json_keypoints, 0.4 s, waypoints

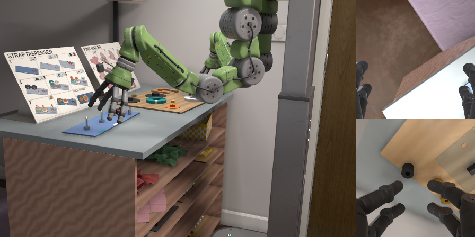R 406 -560 78, 22 -26 -94, 76 65 0, 33, tips 19 -24 146, 18 24 147, -18 25 147, -18 -24 147. L 425 541 133, 30 30 -91, 82 -57 8, 126, tips 18 74 147, 18 -74 147, -18 -74 147, -18 74 147. Base. Camera -260 1703 449, 34 -91 -24, -93 -36 3
{"right": {"points": [378.9, -529.5, 191.0, 385.5, -577.2, 77.9, 425.7, -543.1, 78.2], "thumb": [18.7, -24.2, 146.3], "index": [18.4, 24.4, 146.9], "middle": [-18.4, 24.7, 146.5], "ring": [-18.4, -24.1, 146.5]}, "left": {"points": [389.2, 505.3, 242.0, 484.6, 498.9, 139.1, 365.5, 582.5, 127.1], "thumb": [18.4, 74.0, 146.6], "index": [18.4, -74.1, 146.5], "middle": [-18.4, -74.1, 146.5], "ring": [-18.4, 74.1, 146.5]}, "base": [0.0, 0.0, 0.000]}

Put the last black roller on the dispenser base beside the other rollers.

{"right": {"points": [372.9, -544.9, 174.9, 379.3, -593.3, 62.2, 419.4, -559.7, 62.2], "thumb": [18.7, -24.2, 146.7], "index": [18.4, 24.6, 147.1], "middle": [-18.4, 24.3, 146.7], "ring": [-18.4, -24.4, 146.6]}, "left": {"points": [389.3, 505.1, 242.0, 484.7, 498.7, 139.1, 365.5, 582.3, 127.1]}}
